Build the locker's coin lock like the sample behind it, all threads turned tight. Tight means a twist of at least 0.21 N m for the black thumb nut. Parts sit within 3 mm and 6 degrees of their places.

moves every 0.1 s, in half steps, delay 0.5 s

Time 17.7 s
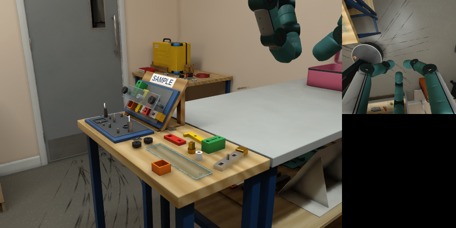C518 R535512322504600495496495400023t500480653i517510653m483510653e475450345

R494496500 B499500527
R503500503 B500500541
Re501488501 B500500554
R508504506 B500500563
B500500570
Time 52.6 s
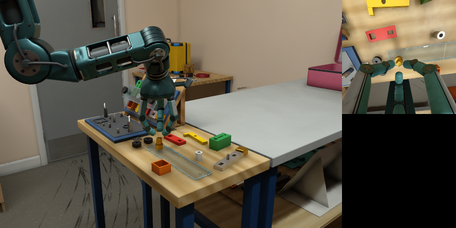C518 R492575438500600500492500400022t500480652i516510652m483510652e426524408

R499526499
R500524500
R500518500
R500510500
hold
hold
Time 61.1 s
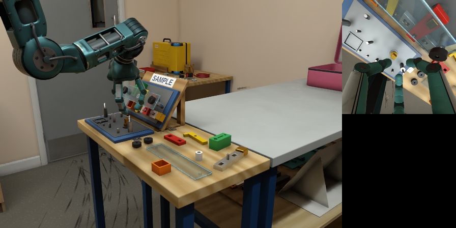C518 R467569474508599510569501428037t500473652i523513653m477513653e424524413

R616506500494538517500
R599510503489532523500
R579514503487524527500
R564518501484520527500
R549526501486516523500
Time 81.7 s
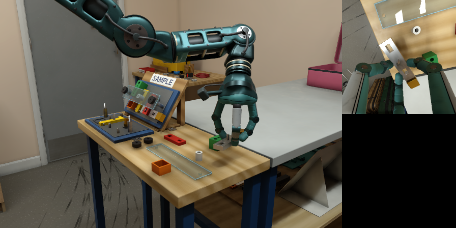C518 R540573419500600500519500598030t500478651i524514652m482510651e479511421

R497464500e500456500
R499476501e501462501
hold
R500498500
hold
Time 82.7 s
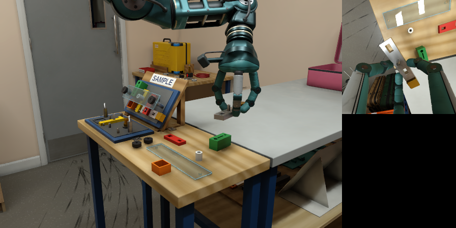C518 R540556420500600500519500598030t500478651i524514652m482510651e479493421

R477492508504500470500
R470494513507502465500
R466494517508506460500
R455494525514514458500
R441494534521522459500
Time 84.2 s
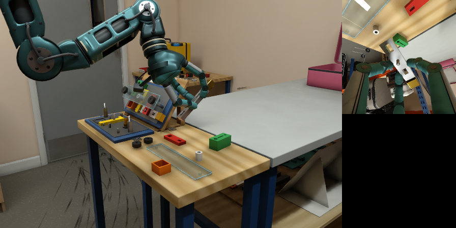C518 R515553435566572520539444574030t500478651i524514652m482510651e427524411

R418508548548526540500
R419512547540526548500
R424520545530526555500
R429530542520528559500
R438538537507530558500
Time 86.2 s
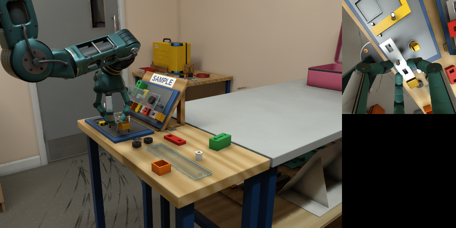C518 R455578467502600503590500457030t500478650i524514652m482510651e422524413

R500500500
R500502500500500497500
R499504499499502496500
R497504500499502496500
R499504501
R500506500
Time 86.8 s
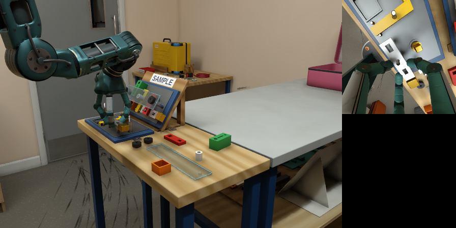C518 R455579467500600500590500457030t500478650i524514652m482510651e423524414

R500508500
R500508500
R500510500
R500514500
R500514500
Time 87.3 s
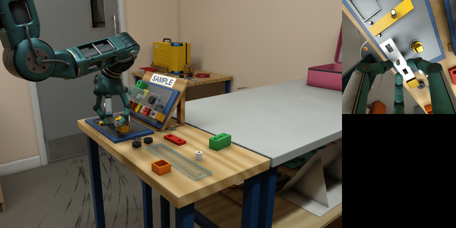C518 R455580467503600500590497456030t500478650i524514652m482510651e422524413

R500508500
R500504500
hold
hold
hold
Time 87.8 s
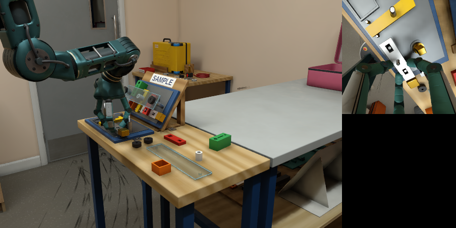C518 R455583467503600499590497456030t500478650i524514652m482510651e422524413

Rt500502499i490494496m504498498
Rt500496501i496498498m498501500
Rt500490502i503502500m491505502
Rt500489502i505503500m489506502
Rt500491501i505503500m489506501
Rt500494500m495503500
Rt500496500m498501500
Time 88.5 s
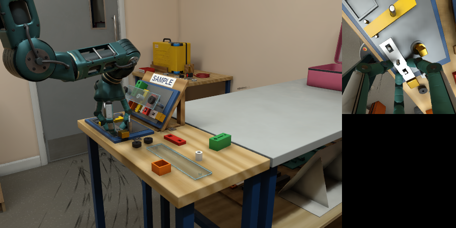C518 R455584467503600500590497456030t500478651i524514652m482510651e422524413

hold
Rt500501500
hold
R500492500
R500480500t500501501
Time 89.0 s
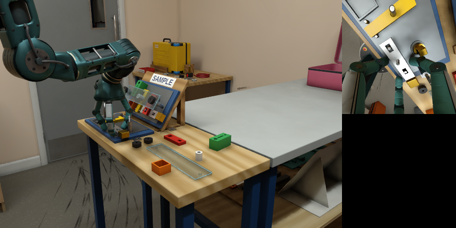C518 R455584467503600500590497456051t500466652i529517652m471517652e422524413

R501462499503502497500
R506446494507506496500
R513438487516514493500
R525438477525526489500t500500499
R542448466530540484500
R561460453528552486500
R576478446521560490500
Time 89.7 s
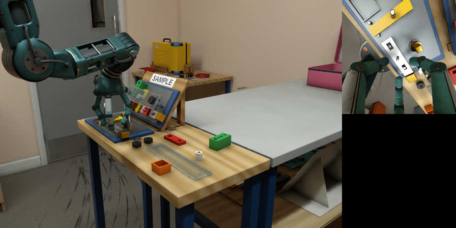C518 R455578467504600501589497455052t500466653i530517652m470517652e422524413

R588496446514562497500
R595510456507560501500
R598518473501554507500
R593526491496546513500
R583530507492536520500
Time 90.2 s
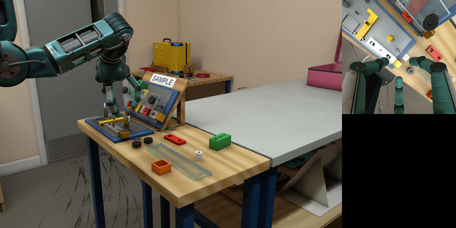C518 R466565459518596520570501428052t500466652i530517652m470517652e413525404

R569530516487526524500
R557528520487518524500
R545526520490514521500
R537524517492510517500
R528522511493506510500
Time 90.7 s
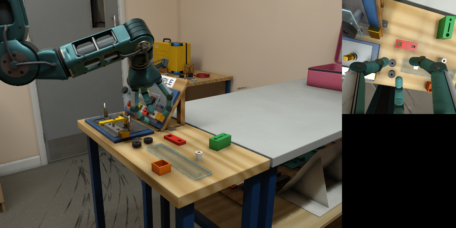C518 R490569451520597512528507404052t500466652i530517652m470517652e419525407

R521522507
R511518503500502500500
R506510503
R501502501500500500500
hold
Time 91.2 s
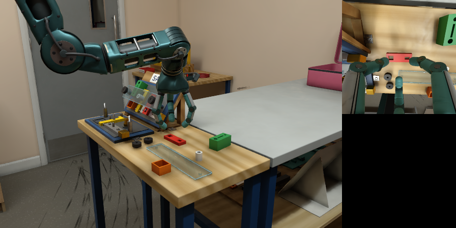C518 R502575455502600502513501401052t500466652i530517652m470517652e441520415

hold
hold
R499510499
R499518499500498500500
R499526499
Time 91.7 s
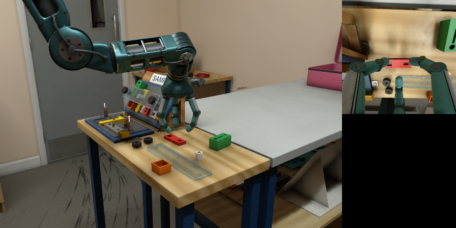C518 R505579456500600500511500401052t500466652i530517652m470517652e445518416

R501530499
R501530499
R500522500
R501516501
R500510500
R500504500
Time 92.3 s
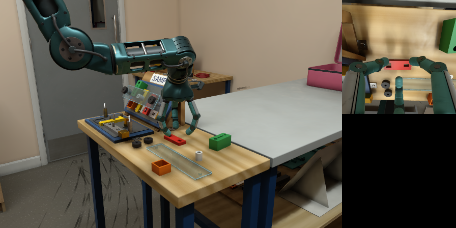C518 R505582456500600500512500401052t500466652i530517652m470517652e445518416

hold
hold
Rt500505500i496498500m504498500
Rt500510500i491495500m509495500
Rt500510500i490494500m510494500
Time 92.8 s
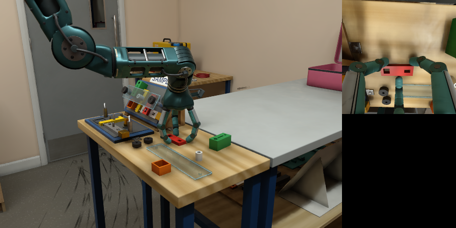C518 R505588456500600500512500401052t500466652i530517652m470517652e446518417

Rt500502499i496498499m504498499
Rt500503498i494497497m507496497
Rt500506497i492495496m511494495
R501496501
R501482501t500506498i492495497
R500474500501490499500
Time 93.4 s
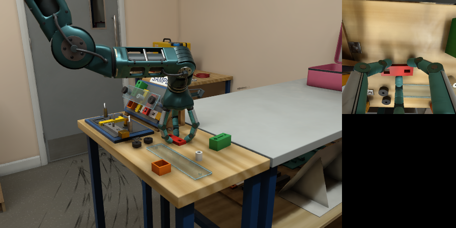C518 R505588456500600500512500401038t500474652i524514652m475514652e446518417

R497472500504474496500
R497478500506458492500
R499482499506444489500
R499488499503436486500
R499490501503434483500
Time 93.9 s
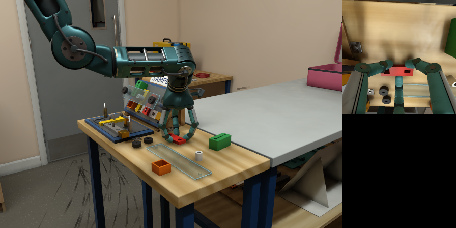C518 R505587456500600500512500401034t500476651i521512651m476514651e446518416

R497492500501432482500
R497492500499432482500
R497494500497434477500
R497494500497434472500
R496494499496438467500
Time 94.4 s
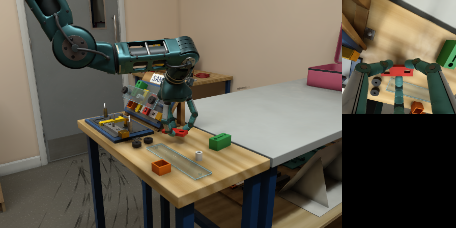C518 R505581456508600505551501414033t500477651i520511651m475514652e447518416

R494492500496440465500
R494492500491440463500
R496492501489440463500
R496490501486440466500
R496488501480440469500
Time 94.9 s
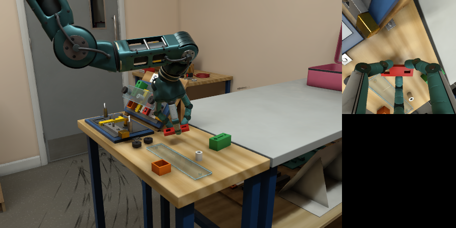C518 R505579456522597514590485458033t500477651i520511651m475514652e446518417

R496486501476440470500
R494484503473440473500
R490484504470440476500
R489480506467440479500
R486478506467440482500
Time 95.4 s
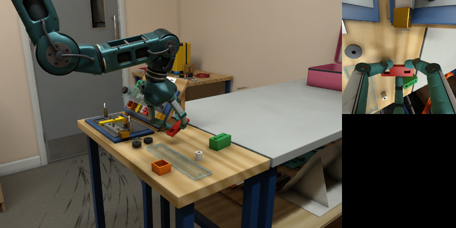C518 R504577456542588524588454512033t500477651i520511651m475514652e436521416

R482476507467440484500
R477476508467438487500
R476478510466438492500
R472480511465438499500
R470482513466438506500
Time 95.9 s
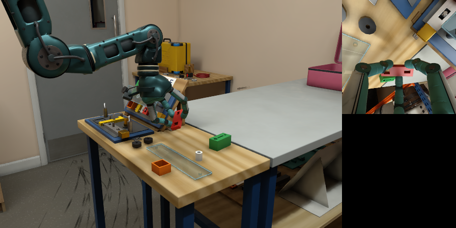C518 R502572457547584528554448566033t500477651i520511651m475514652e430523416

R470486516469438511500
R467490516469438514500
R466492517472438517500
R465494516475436520500
R465498516480434520500
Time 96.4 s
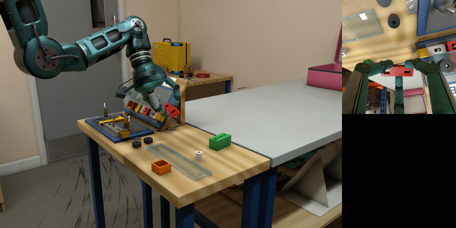C518 R496566460539588527502470595033t500477651i520511651m475514652e427523417

R460500517484432518500
R459500518492432517500
R458500517496432516500
R458502517500432517500
R455506517503436517500
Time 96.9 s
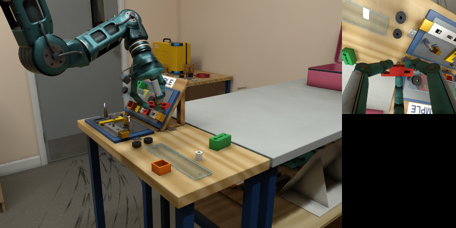C518 R487564463513598517451492587033t500477651i520511651m475514652e428522421

R458510517504442516500
R458512517504448513500
R459516516504458510500
R462522516506466508500
R470526513506476506500
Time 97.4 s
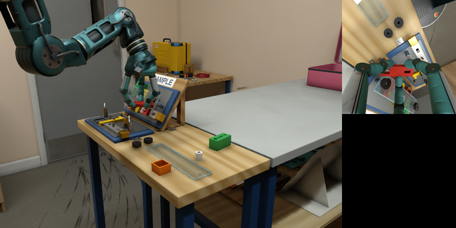C518 R475564468489599510410486542033t500477651i520511651m475514652e426523420

R479528507504484504500
R487526504503492503500
R494520503501496501500
R499512501
hold
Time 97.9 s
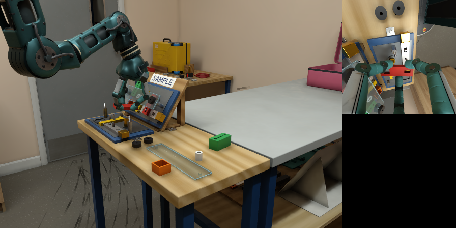C518 R464568472475597505403475500033t500477651i520511651m475514652e423523417

hold
hold
R499500499
R499502499503500500500
R499506499504502501500
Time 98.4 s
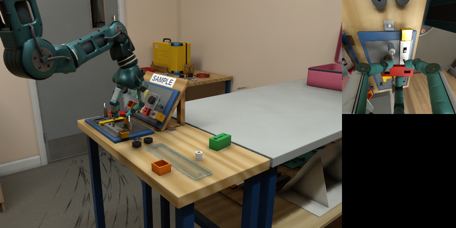C518 R461574474473596505404473491033t500477651i520511651m475514652e422524416

R500508497506502503500
R500508497
R499508499
hold
R499502501
R497500500
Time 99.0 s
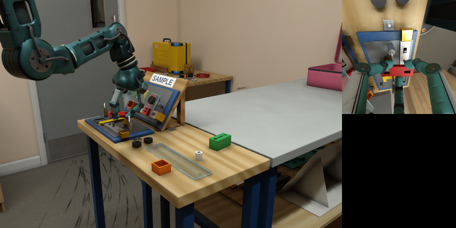C518 R460574473472596507404473491033t500477651i520511651m475514652e422524415

R496500501
R496502501500500494500
R496504501499500487500
R494506500496500479500
R493508501494500472500
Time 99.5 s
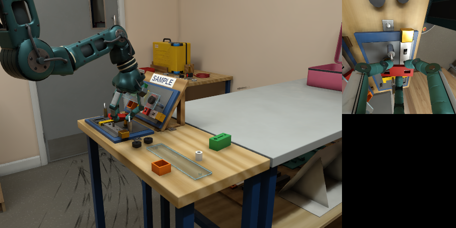C518 R460576473472596508404472491033t500477651i520511651m475514652e421524414

R493512501496500470500
R494514500496500473500
R497516500497500483500
R500514500
R500512500
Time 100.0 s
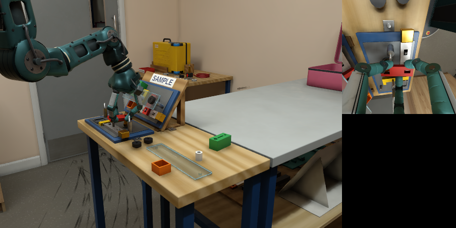C518 R459577473483598506402483492033t500477651i520511651m475514652e419524412

R500508500
R500504500
hold
hold
Rt500503499i495497498m510494497
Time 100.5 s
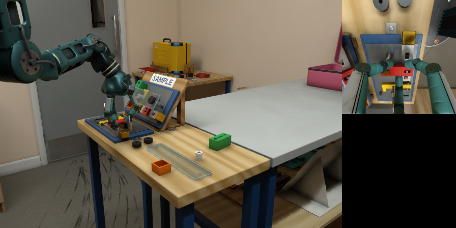C518 R459581473499600504400499492033t500477651i520511651m475514652e416525409

Rt500498501i501500500m505497499
Rt500493501i506504501m499501500
Rt500491502i508505502m497502501
Rt500492501i508505501m497502500
Ri507504502
Rt500499500i506504502
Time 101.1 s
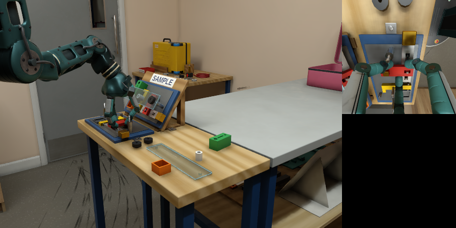C518 R459581474499600504400499492033t500477651i520511651m475514652e416525409

Ri505503502
R499494499i505503502
R499482499
R504464496501500499500i501501500
R511446492504502496500i498499499
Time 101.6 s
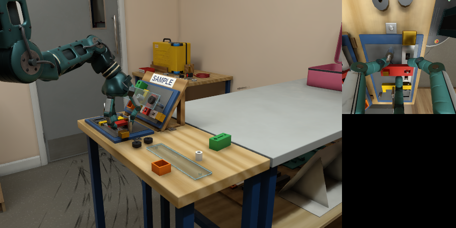C518 R459581474499600504400499492048t500467652i527515652m472516652e416525409

R527444473507506490500i497498499
R549460448511512486500
R565480424511518483500
R568498407508520483500
R565510395503520486500
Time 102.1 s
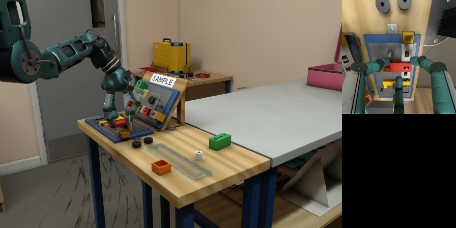C518 R459576473499600504400500492051t500467652i531518653m472516652e416525409

R557514390499522490500
R548516390496522496500
R544518394496522499500
R542518398496520501500
R538518405499518504500
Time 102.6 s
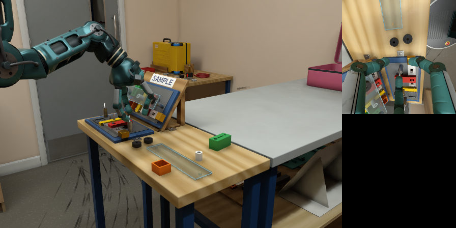C518 R474569455513598512401512506049t500467652i528516653m472516652e410524399

R535516414500518506500
R530514425503516506500
R524514436504514504500
R520516449504512501500
R516516462504510501500
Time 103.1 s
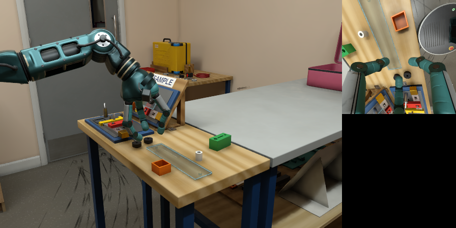C518 R486573427516599507404514524049t500467652i528516653m472516652e401523398

R511514475501508501500
R506510486
R501506493
R500504497
hold
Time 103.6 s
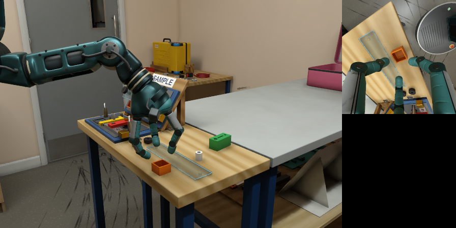C518 R493577410513599509407508537049t500467652i528516653m472516652e403524404

hold
hold
R499510501500502500500
R497520500
R497526500
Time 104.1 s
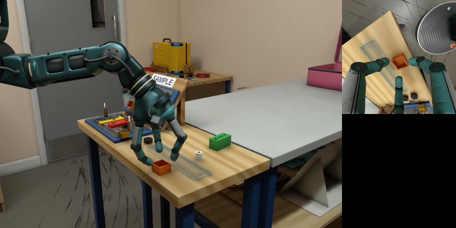C518 R494579407512599509408508539049t500467652i528516653m472516652e405524405

R499524499
R500520500
R500514500
hold
hold
R500500500
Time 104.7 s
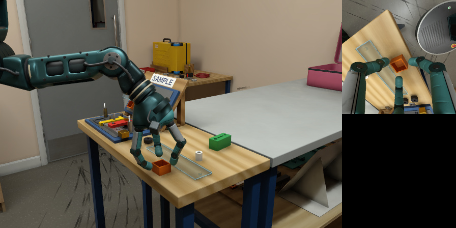C518 R493582407512599509409508540049t500467652i528516653m472516652e404524405

hold
Rt500503500i497499500m502499500
Rt500508500i493496500m507496500
Rt500511500i490494500m510494500
Rt500502499i497498499m503498499
Rt500504498i495497497m506496497
Rt500505497i495497497m508496496
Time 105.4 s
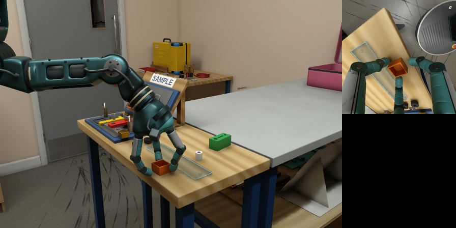C518 R493586407512599509409508540049t500467652i528516653m472516652e404524405

R500498500t500507498i494497498
R500486500
R501474504t500506498i498499499m506496498
R501460518500496497500t500505499i499499500m505497499
R504452538499492496500
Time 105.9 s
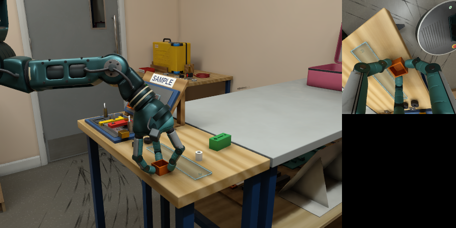C518 R493586407512599509409508540035t500473652i520511651m477514652e404524405

R504450561499492490500
R507450581500496486500
R501456592503500483500
R497462596506502483500
R483470596510504487500
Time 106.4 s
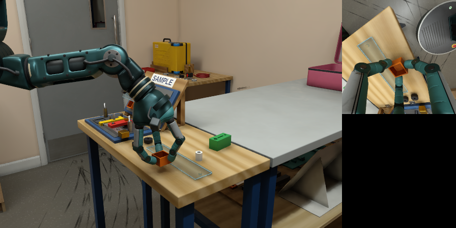C518 R494580410514599509408509538034t500473652i519511651m476514652e404524404

R466474596511504492500t500505498i498498499m506496498
R449482596514502497500i498499499m505496498
R435488593514500503500i498498499m506496498
R421494591514500506500t500506498i497498498m507495497
R414498586513498510500i496497498m507495497
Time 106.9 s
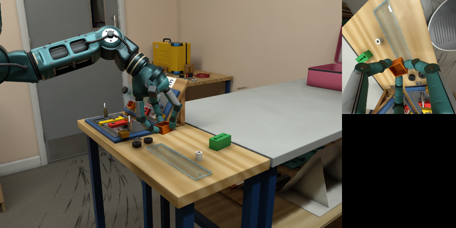C518 R494569429525596510409520537034t500473653i519511651m476514652e405524401

R410500585513498513500m507495497
R410500585511498514500m507495497
R410502585507498516500i497497498m507495497
R410502585503498517500
R411506583497500514500m507495497
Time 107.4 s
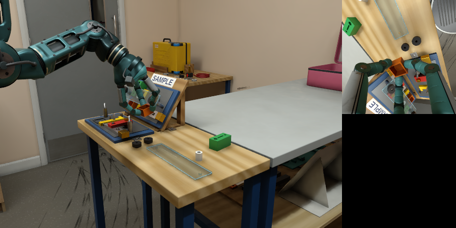C518 R478564457528594521410518541033t500474652i519511651m477514652e409524398

R417510578494504511500t500507498m507494497
R429520568493504507500i497497499m507494497
R441532557493502504500i497497499m507494497
R456542541496502501500i497497499m507494497
R470546527497502500500i497497498m506494497
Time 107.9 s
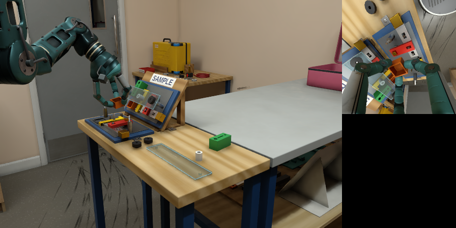C518 R454564479517595527409505541033t500473652i518511650m477513652e415525406

R483544514i497497498m506494497
R493536507i497497498m506494497
R497524503t500506498i499498500m505495498
R500514500t500505498i500499500m504495498
R500506500i500499500m504495498
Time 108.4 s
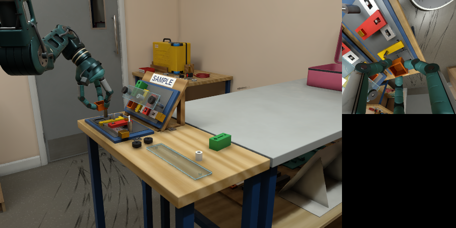C518 R438572494515597521410505544033t500474653i519511651m477513652e415523423

Ri499498499m504495498
Ri499498499m504495498
Ri499498499m504495498
Ri499498500m504495498
Ri499498500m504495498
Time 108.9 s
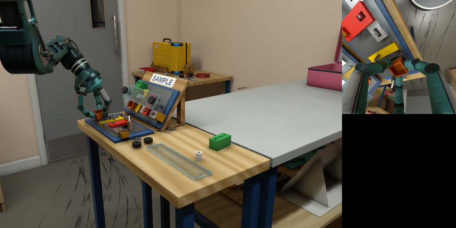C518 R437579496515597521410505544034t500474653i519511651m476514652e414522425

Ri499498500m504495498
R500502500497500500500i499498499m504495498
R500504500i499498499m504495498
R501508501497500500500i499498499m504495498
R501508501i500498499m504495498
